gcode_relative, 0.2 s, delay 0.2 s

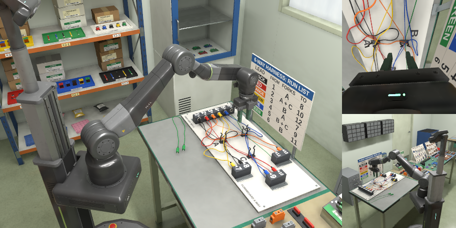R 602 445 130, 0 -1 -100, 78 63 0, 37. Base. Camera 559 -887 1054, -19 80 -56, 98 21 -4

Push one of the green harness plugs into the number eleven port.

G91 G1 X-46.6 Y-20.9 Z-2.6 A0.3 B-0.1 C-6.9 S37.1
